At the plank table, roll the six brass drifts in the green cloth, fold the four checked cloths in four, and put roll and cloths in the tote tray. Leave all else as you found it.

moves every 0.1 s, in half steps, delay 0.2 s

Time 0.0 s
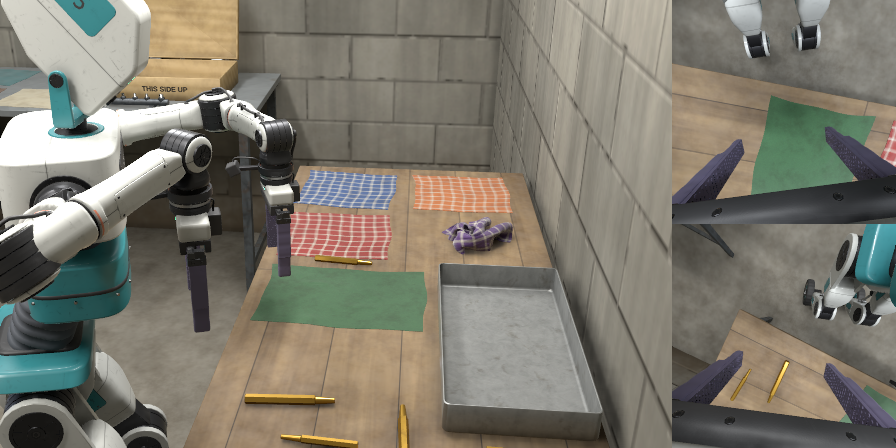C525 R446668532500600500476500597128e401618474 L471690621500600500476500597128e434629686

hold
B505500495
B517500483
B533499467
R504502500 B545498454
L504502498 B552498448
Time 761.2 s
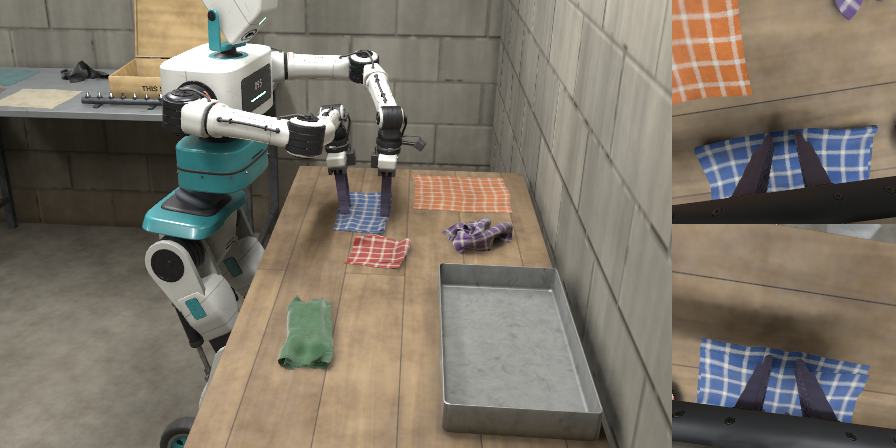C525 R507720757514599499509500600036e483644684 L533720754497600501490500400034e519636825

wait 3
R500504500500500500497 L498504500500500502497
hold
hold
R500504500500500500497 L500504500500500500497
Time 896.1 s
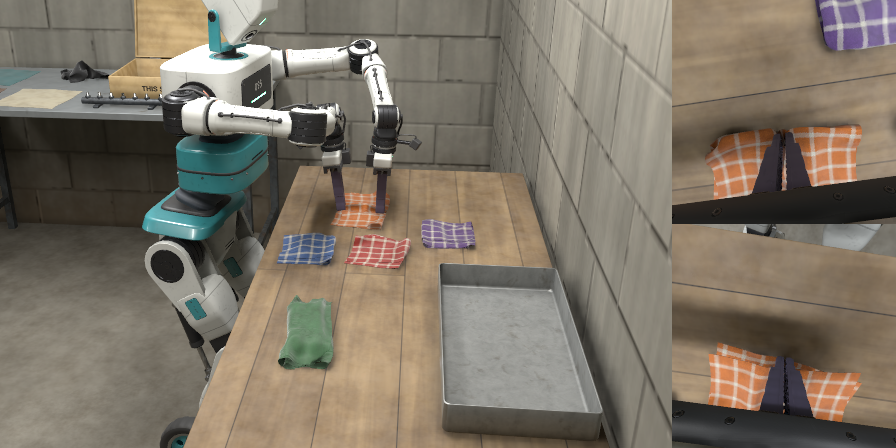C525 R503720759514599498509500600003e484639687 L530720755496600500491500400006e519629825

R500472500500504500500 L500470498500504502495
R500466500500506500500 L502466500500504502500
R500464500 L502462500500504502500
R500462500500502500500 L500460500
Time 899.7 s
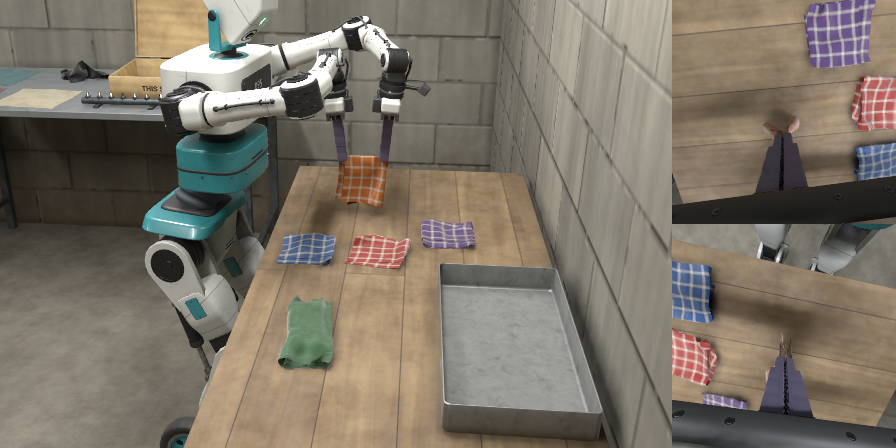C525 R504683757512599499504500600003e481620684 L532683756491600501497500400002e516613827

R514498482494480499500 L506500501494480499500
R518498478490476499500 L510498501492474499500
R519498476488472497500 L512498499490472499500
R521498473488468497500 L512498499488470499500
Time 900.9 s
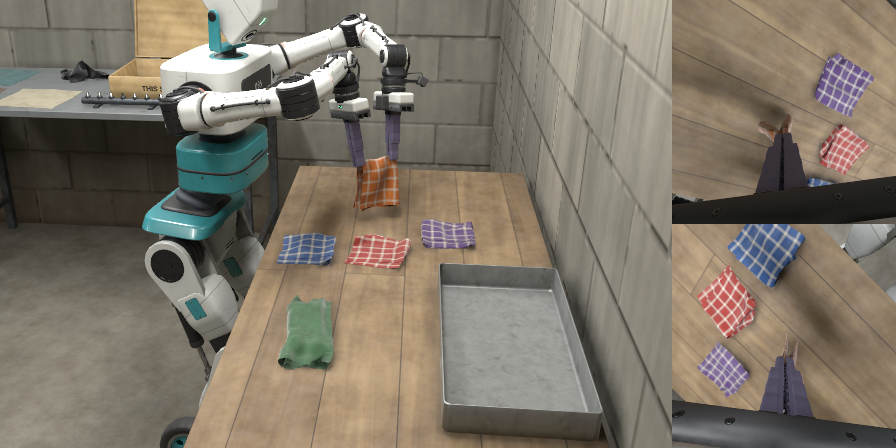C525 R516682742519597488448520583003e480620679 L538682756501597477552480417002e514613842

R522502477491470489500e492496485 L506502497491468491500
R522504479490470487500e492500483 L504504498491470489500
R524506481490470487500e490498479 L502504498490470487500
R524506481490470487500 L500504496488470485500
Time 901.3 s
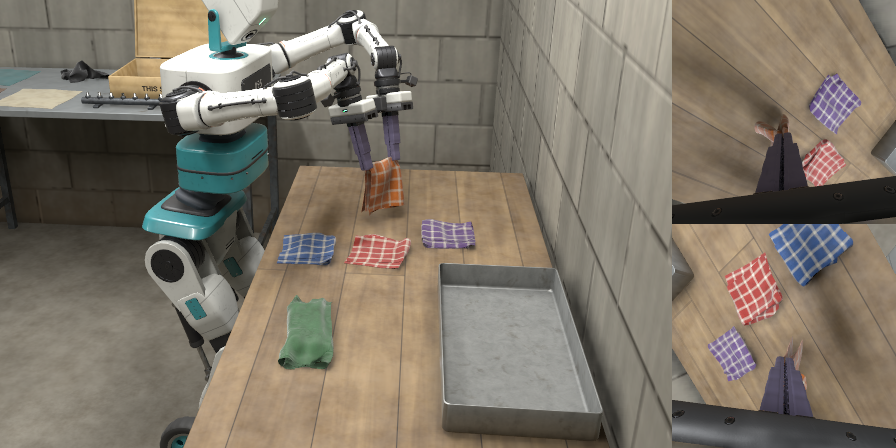C525 R521683736527595485432530567003e478619676 L539683755512595471569471434002e512612847

R522506481490470485500 L500506496490470485500
R522506481490470485500 L497506494490470487500
R522506481490470487500 L497506494490470487500
R524506481490472487500 L500506496490470487500e500486486
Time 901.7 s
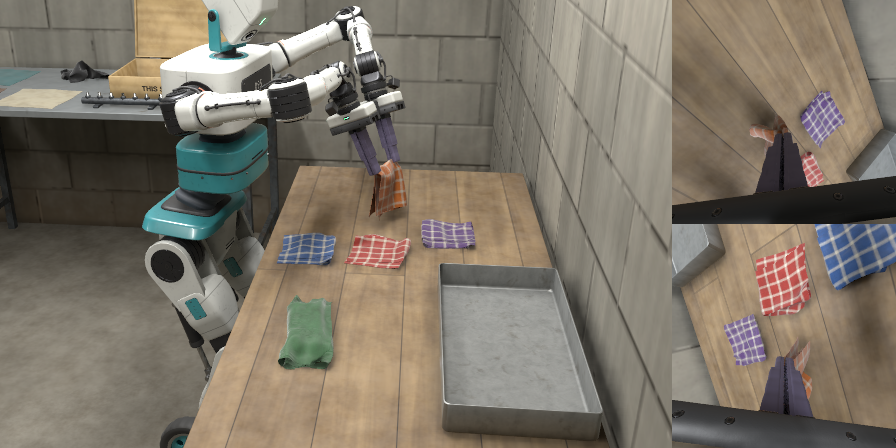C525 R526684732541590486422542547003e476619671 L539684755530590468578458453002e510610849

R524506481490470487500 L498508496490470487500
R522508481490470487500 L498508496490470487500
R520510484490472485500 L498508496490470487500
R515516488492478487500 L496516496493476489500
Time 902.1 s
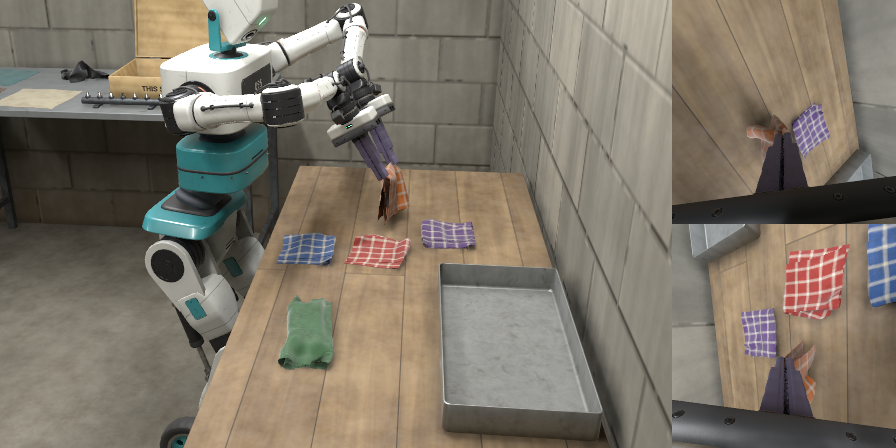C525 R531686728552585490419553525003e472620665 L538686753546584470581447475002e510607846

R507522493495484489500 L492524497495482491500
R498528496497488490500 L488526499497488490500
R488528499499492494500 L482526502497492492500
R476522503 L472524503e505506477
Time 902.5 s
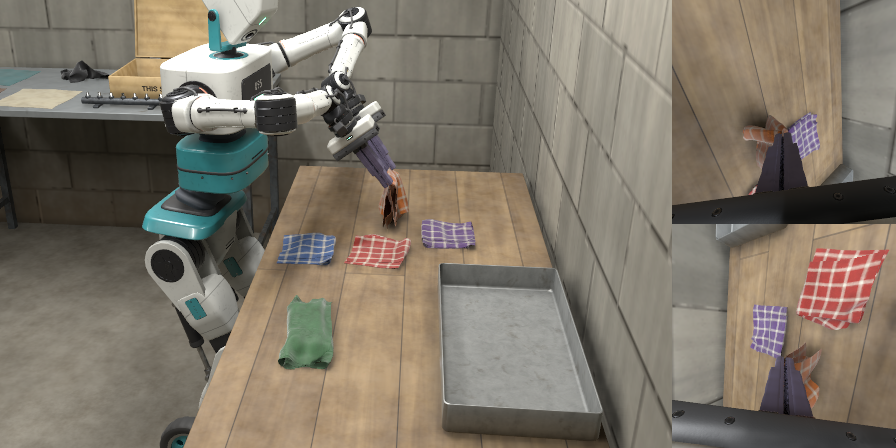C525 R534690726561579495422561509003e469623660 L537690753557578474579439491002e513609839

R470516501 L466520504
R466516502 L464514502
R464518502500500500500 L466516504
R466518502 L466518504502500502500
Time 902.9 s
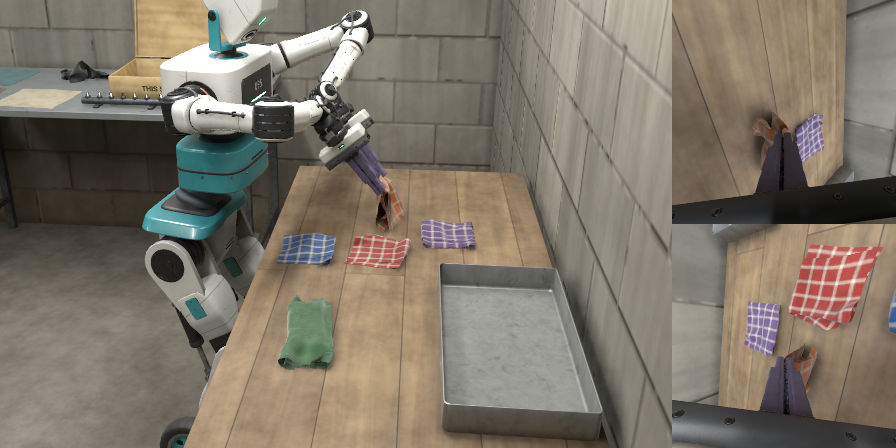C525 R528694726563578496423563507003e468626657 L531694753560576475577437493002e514611834

R468520504500500502500 L466522504
R468524504498500504500e504504504 L468524502500500504500
R468526504499500506500 L470526501501500506500
R470526503501500506500 L472526503501500506500
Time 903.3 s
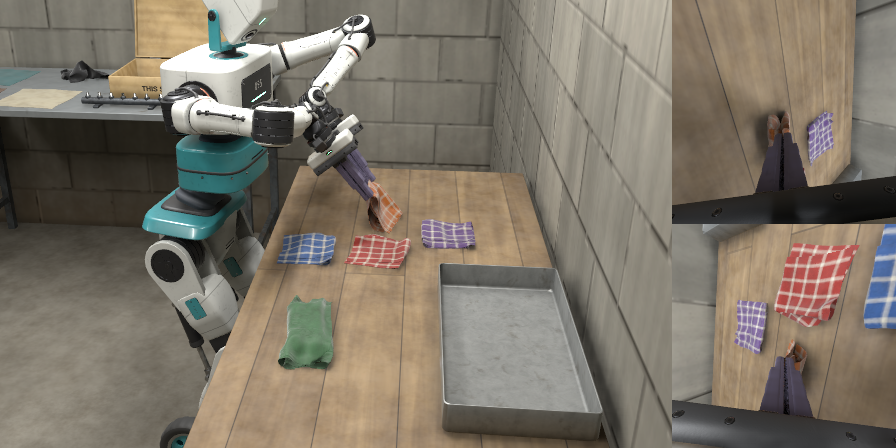C525 R521699727562578496422562508003e468629657 L523699754559577475578438492002e516613830

R470526501501500506500 L470526503
R472526501501500506500 L470526503500500504500
R472528501501500506500 L472528503501498508500
R472530503501500508500 L472530501501498508500
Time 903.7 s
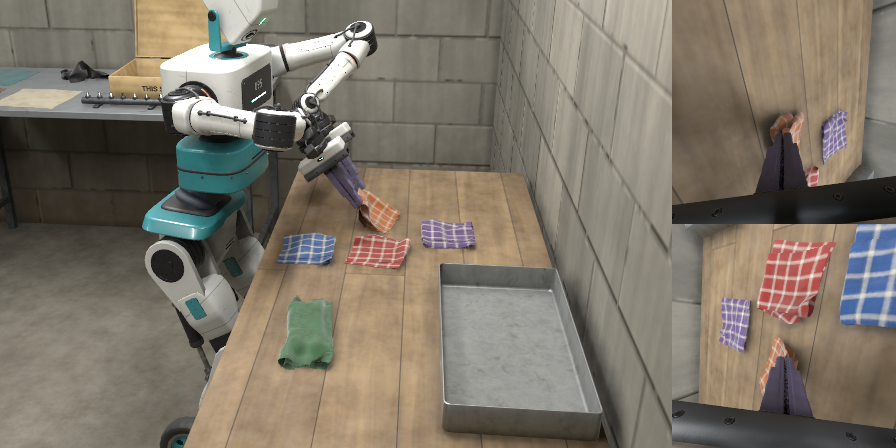C525 R514704727559581496419559508003e468631657 L516705755556579476580441492002e517617827

R472530503501500508500 L472528501501500508500e502514484
R472528501499500508500 L472528503499500508500
R472526501499500508500 L474526503499500508500
R474524503501500510500 L474524503501500510500
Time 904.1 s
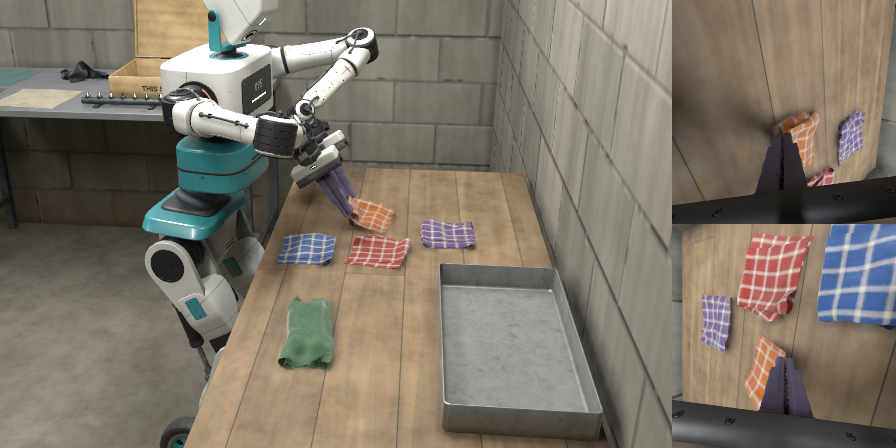C525 R508711728554584497416554508003e469635657 L510711755551582476584446492002e518621823

R476522503501500510500 L476522503501500510500
R480518500501498510500 L478518501501500510500
R482514502501498510500 L480514502501500510500
L490508501501500506500
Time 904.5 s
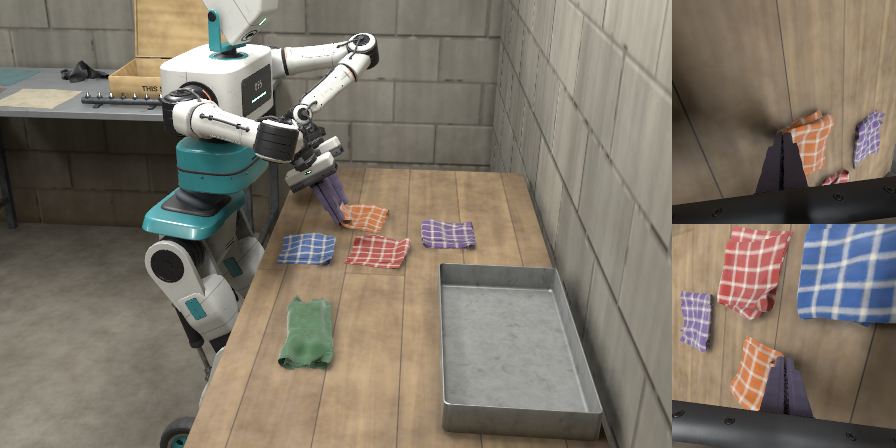C525 R502716729548588497413548508003e469638658 L505716756546586477587451492002e518625822

R498502500
hold
hold
R494502501501500508515 L494504501501500510516
R488502501502500516500e502486500 L488504501502500518500
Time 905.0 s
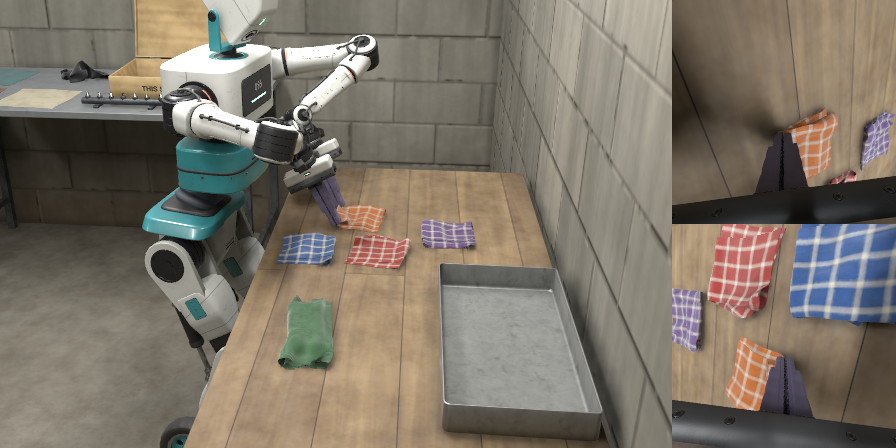C525 R501717729545589498411545508003e469638657 L503717756543587477588454492002e519626823

R488502501502500518500 L484504502502500520500
R486502502500500518500 L484506502500500520500
R482502500500500520500 L484504500501500522500
R480500502502500520500 L482502502503500522500
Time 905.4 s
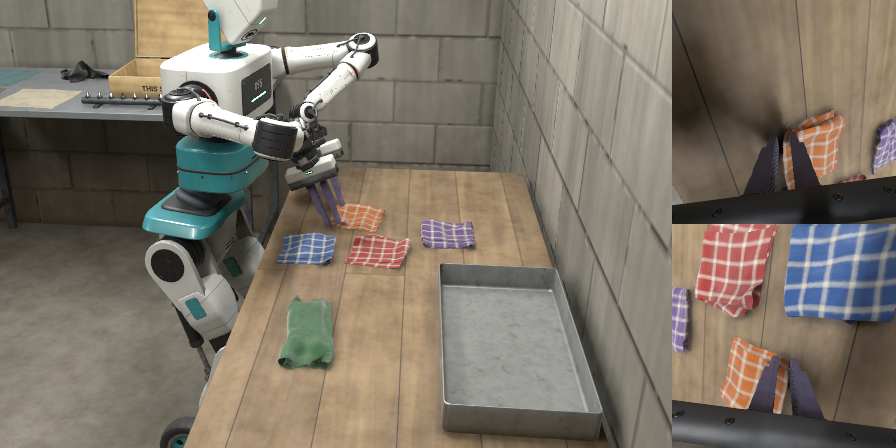C525 R498718729535594499407535509018e468636657 L501718756533592478593465491018e519625826

R488500501501500512500 L488500501501500512500
R496502500500500504500
L498500500
R500500500
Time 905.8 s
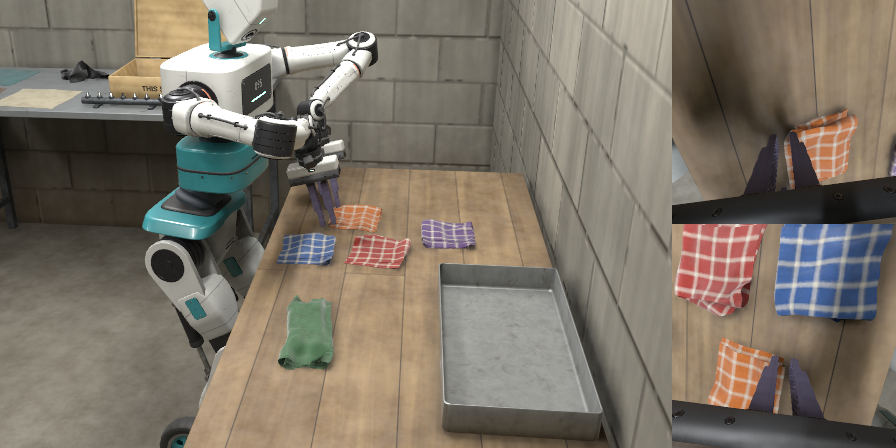C525 R495718729525597500404525509018e468635657 L498718756522595479597476491018e518625830

R500496500 L500498500
R498484498500500502500 L498484502500500502500
R496468496500500504500 L496468504502500504500
R493452495503502506500 L499452506503502506500e490460521
R491440493505506507500 L501440512503504508500e484454532
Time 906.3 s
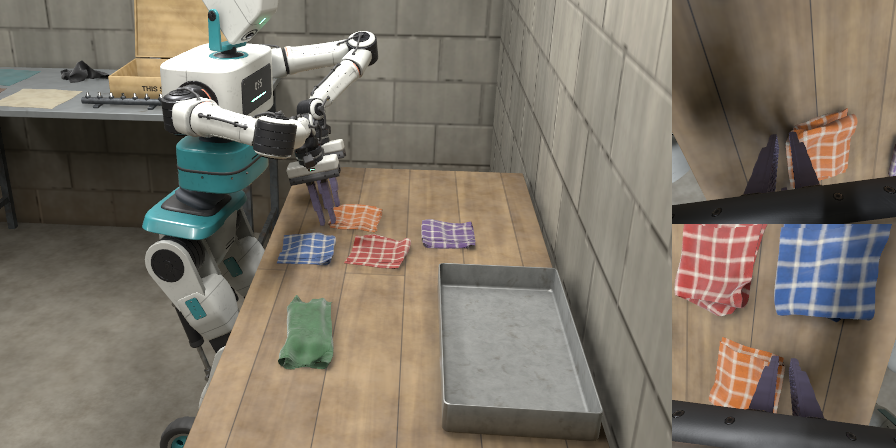C525 R495717729524597500403524509018e468634657 L497717757521595479597476491018e518624831

R487436491509510509500 L506436519503510512500
R485438490513512511500 L511438525503514512500
R485442490515514510500 L513440525503516512500
R486444487515514510500 L511444525503516512500
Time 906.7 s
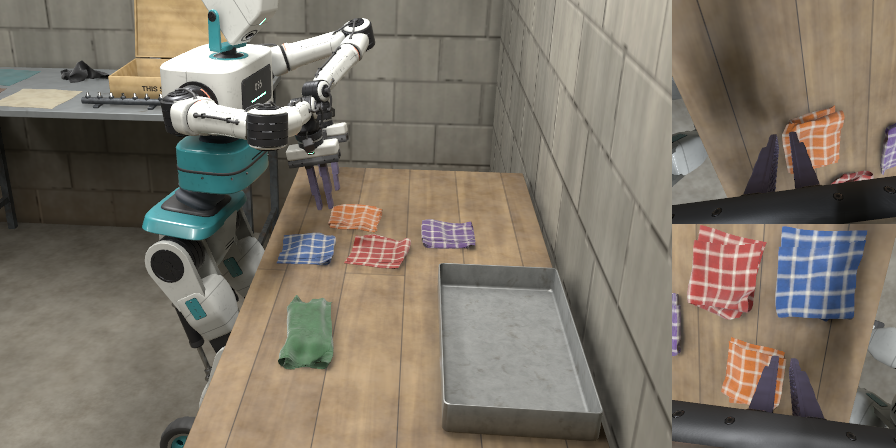C525 R493706728520598502403519512018e464628653 L497706759516597480597481488018e515615839

R489452489513512509500e465484474 L510452521501514510500
R493464493511508507500e474488483 L508466517501510508500
R496482496e487494491 L505482509502506504500
L502494502502502502500
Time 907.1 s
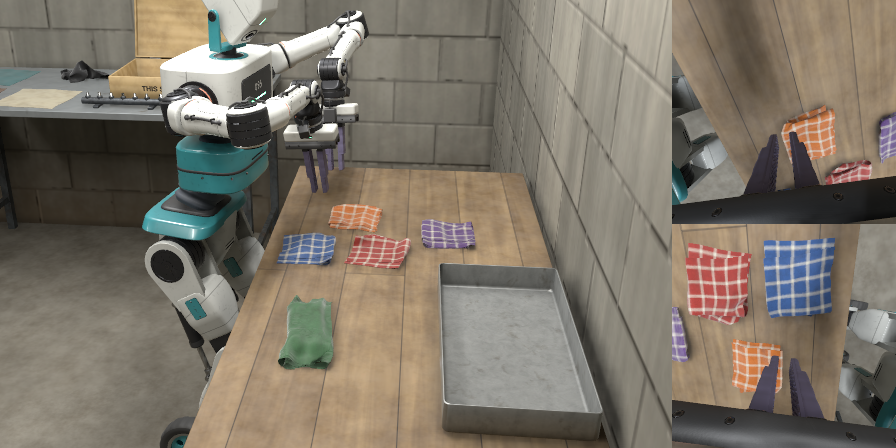C525 R490692725513598513404509525018e455625646 L500692765504598481596491475018e511613850

hold
R500502500500502500500
L498502500
R500500500500500500500
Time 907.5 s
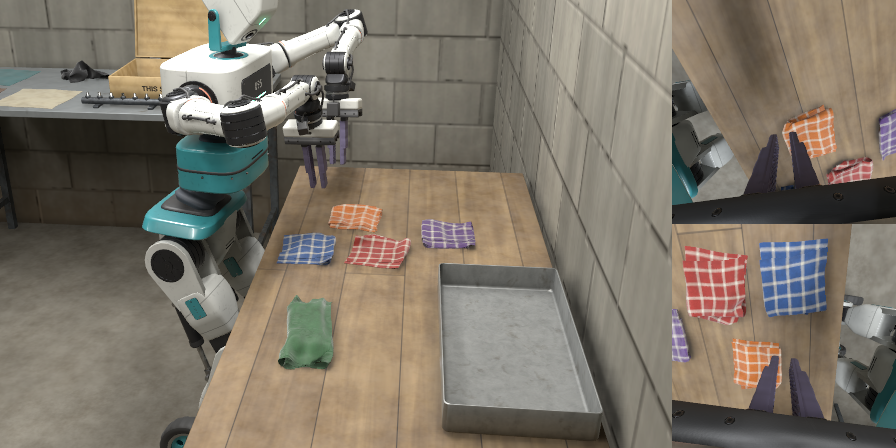C525 R489690725511598515404507527018e453624645 L501689766502598481596493473018e510612852

hold
B498500495
B496500485
B492500474
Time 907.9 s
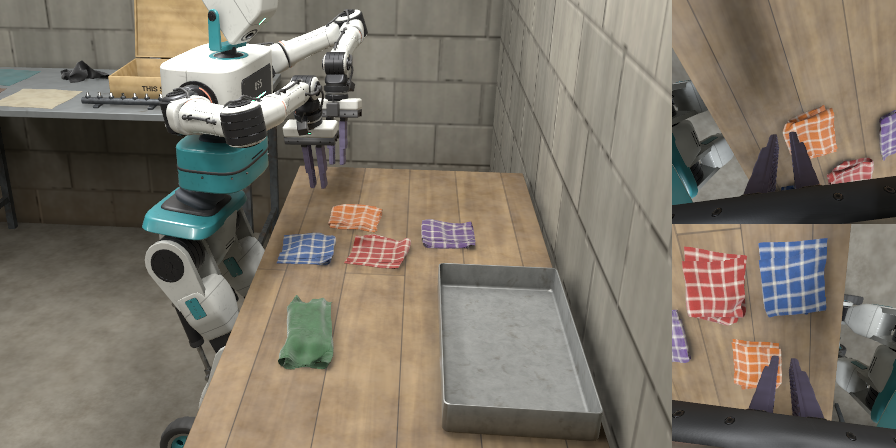C525 R489690725511598515404507527018e453624645 L501690766502598482596493473018e510612852

B489500464
B486501455
L500500498 B484501447
B482501439
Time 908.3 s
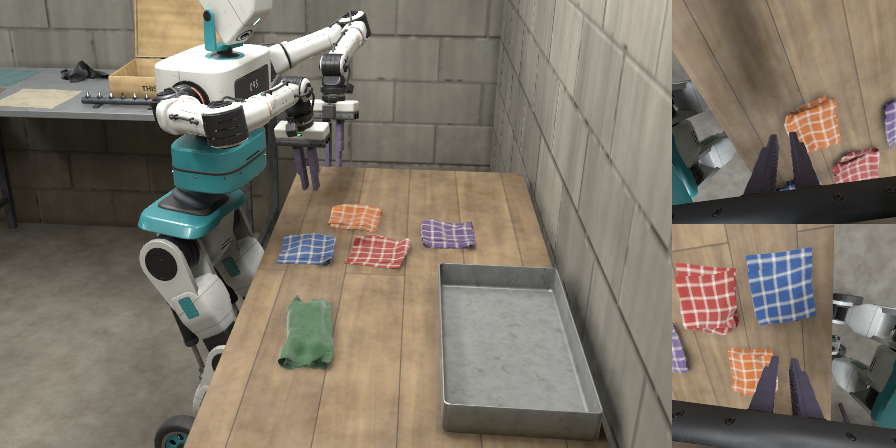C525 R483690720512598514406507534018e441624643 L497690760500598482594493466018e513612845

R498500498 B480501433
B479502428
B478502425
B477502423
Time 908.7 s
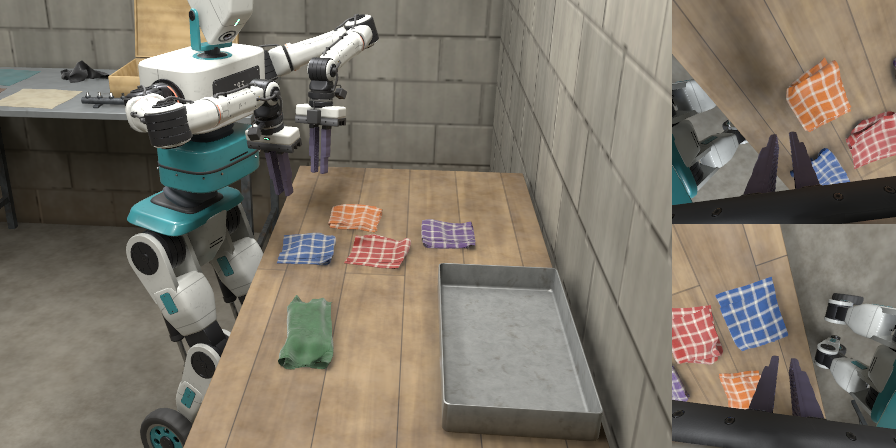C525 R468690712515598512413507548018e410624643 L489690749497598482587493452018e518612828

B476501422
B477501423
B478502425
B479502429
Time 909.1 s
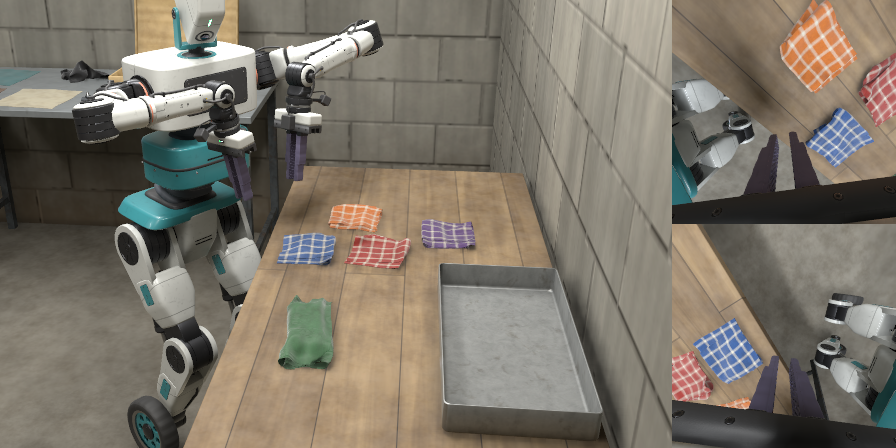C525 R441690704517598508429507570018e371624651 L470690735493598483571493430018e519612806

B481501435
B483501442
B485501449
B487500457
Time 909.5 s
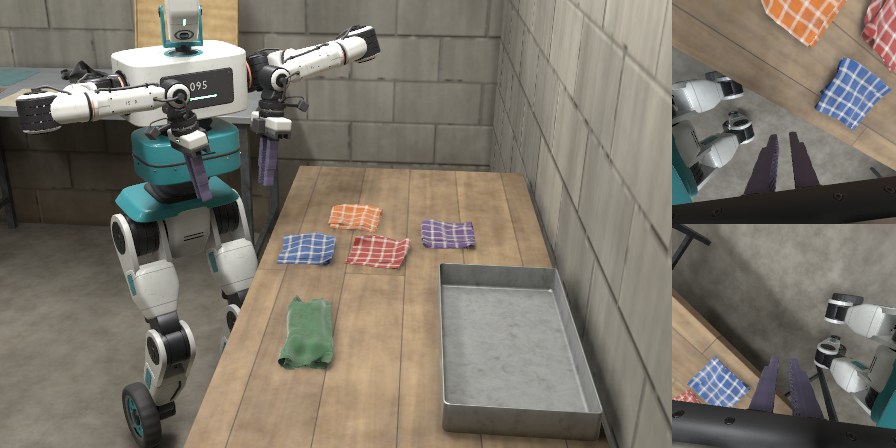C525 R417690704519598504446507584018e337624667 L453690727489598485554493416018e516612785

B490500467
R502500500 B493500477
L502500500 B496500487
L504500502 B499500493
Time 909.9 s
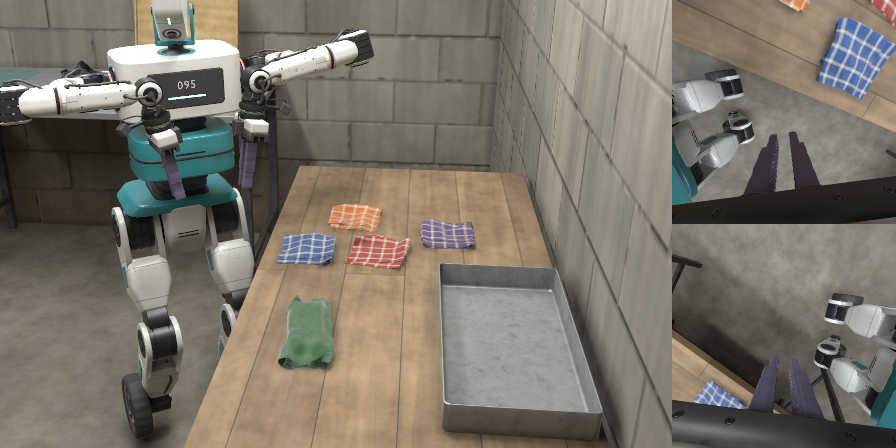C525 R402690706519598501457507590018e319624680 L441690724487598487543493410018e512612773

B502500488
L500500500 B505500475
L498500498 B507500460
B509500447
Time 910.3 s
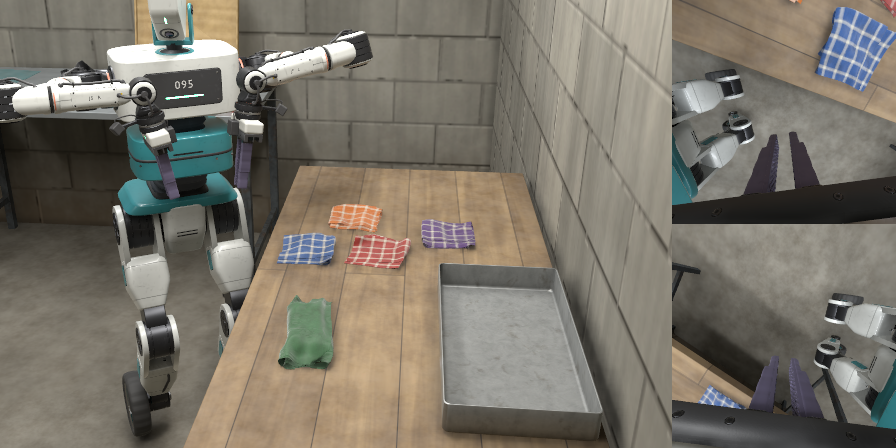C525 R399690706519598500461507592018e315624683 L439690723487598487539493408018e511612770

R498500500 L498500498 B511499438
B512499432
B512499429
B512499430
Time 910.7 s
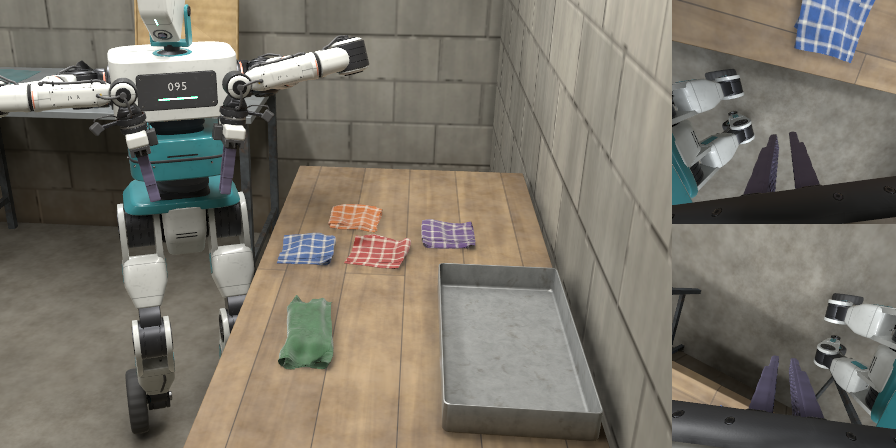C525 R387690701519598498475507597018e300624692 L429689712485598489525493403018e508612747

B511499433
B510500440
B509500450
B507500461
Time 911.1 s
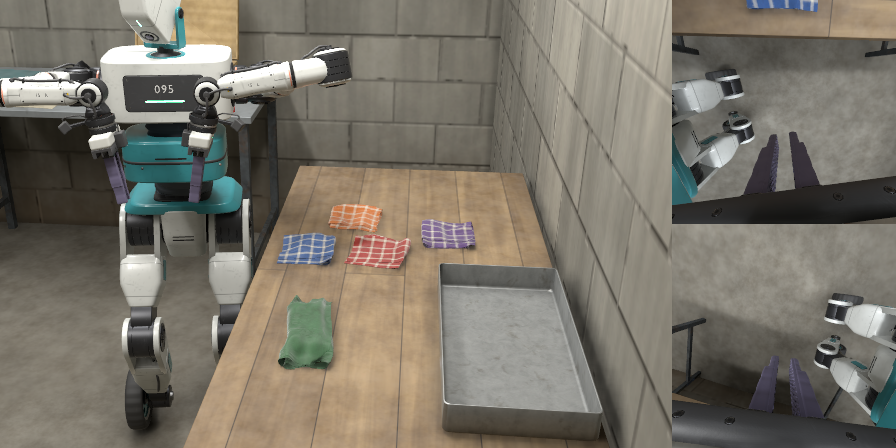C525 R369690698518598494497507600018e282624707 L412690699483598493503493400018e496612717

B504500475
B502500489
R502500500 L502500502 B503500499
B508500501
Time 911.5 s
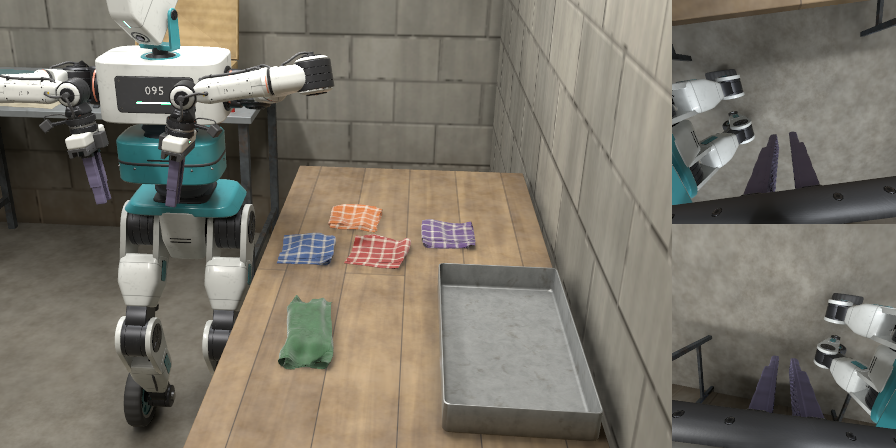C525 R359690698517598492509507599018e273624718 L401690694482598495491494401018e487612701

B516500501
B523500500
B530500500
B536500500
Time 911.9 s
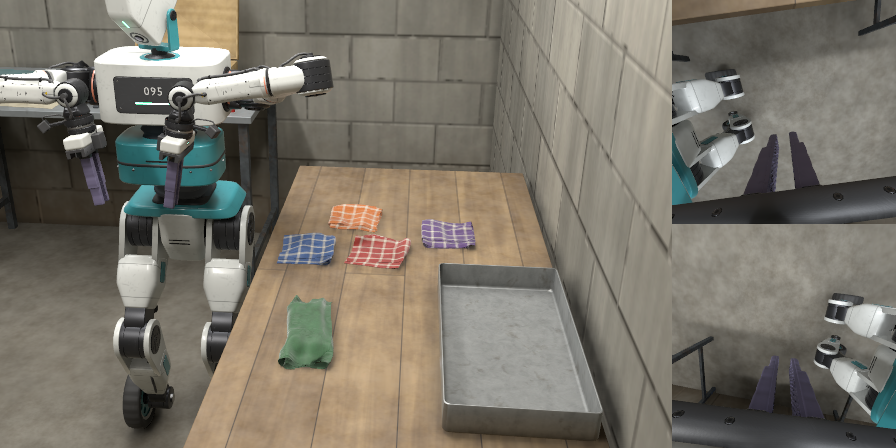C525 R358690694517598491509507599018e273624715 L401689691482598495491493401018e487612697

B541500501
B547500501
B552500500
B556500500
